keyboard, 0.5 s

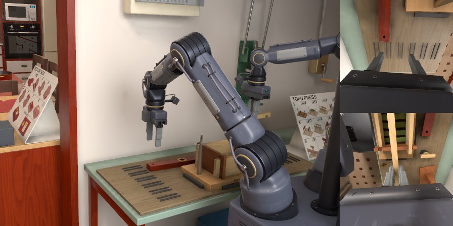R 341 361 1405, 0 100 0, -56 0 83, 11. L -39 449 1305, 0 100 0, 47 0 -88, 64. Base. Camera 1402, 1 25 97, 100 -5 0

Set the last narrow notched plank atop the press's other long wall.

R> a52 f40 s91 e2 x11
